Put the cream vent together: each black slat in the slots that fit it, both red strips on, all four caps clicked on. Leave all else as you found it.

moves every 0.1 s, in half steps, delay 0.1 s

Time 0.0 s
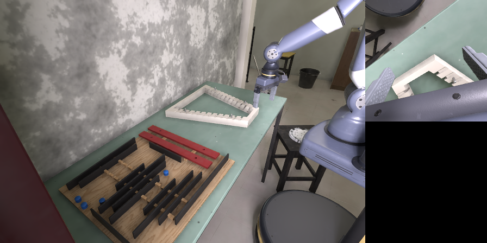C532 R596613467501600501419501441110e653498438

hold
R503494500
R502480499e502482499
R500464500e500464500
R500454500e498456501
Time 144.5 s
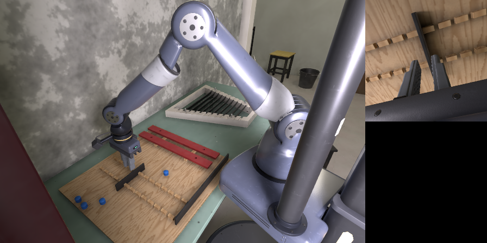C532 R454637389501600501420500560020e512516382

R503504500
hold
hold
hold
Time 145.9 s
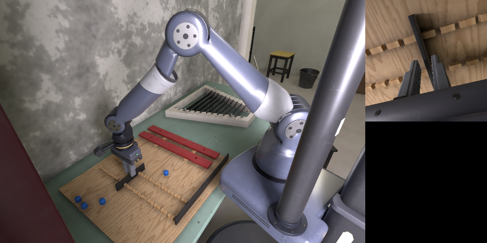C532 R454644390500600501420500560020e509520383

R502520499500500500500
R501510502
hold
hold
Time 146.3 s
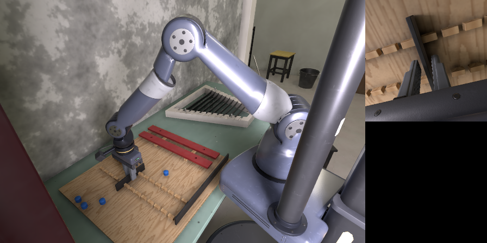C532 R454648390500600501420500560020e507523383

R502498499500500500480
hold
hold
R503498500
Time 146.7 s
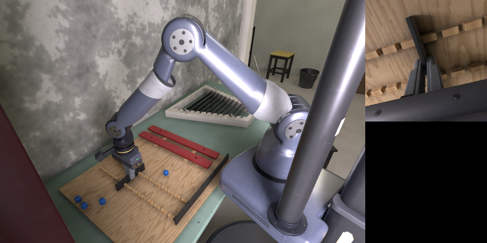C532 R454648389501600501420500560006e507523383

hold
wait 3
R503480500
R503462500
R504442502
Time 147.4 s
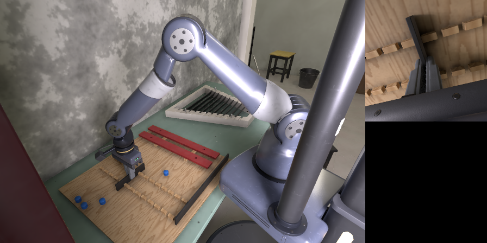C532 R454647389501600501420500560005e507522383

R507430505
R522430518501500502500
R540438534
R558454554502500503500
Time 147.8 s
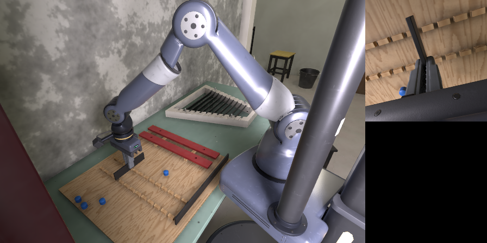C532 R457632392500600501420499560005e518510384

R571474566504500505500
R580488574507500505500
R582494578507500505500
R585498578507500505500
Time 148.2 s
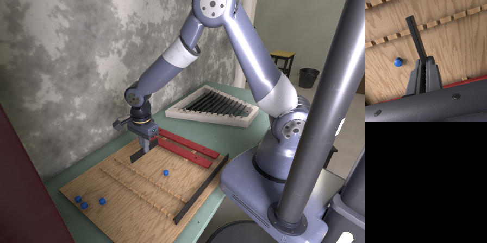C532 R470627404497600504420495559005e526504389

R585498578507500505500
R584498576507500505500
R585500575507500505500
R588500575507500505500
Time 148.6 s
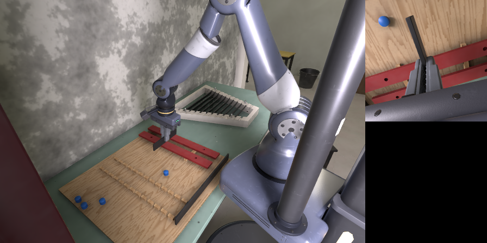C532 R487626421492599507420489559005e537499395

R587498574507500505500
R589498573507500505500
R591498573507500505500
R590498571507500505500
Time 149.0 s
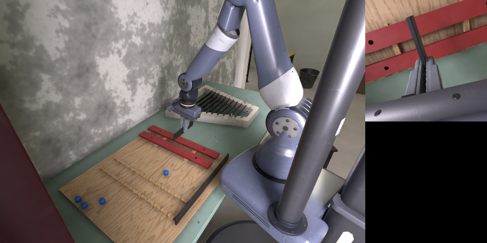C532 R506626437488599511420484558005e547496402

R590498571507500505500
R590498569507500505500
R590498569505500506500
R592498567507500505500
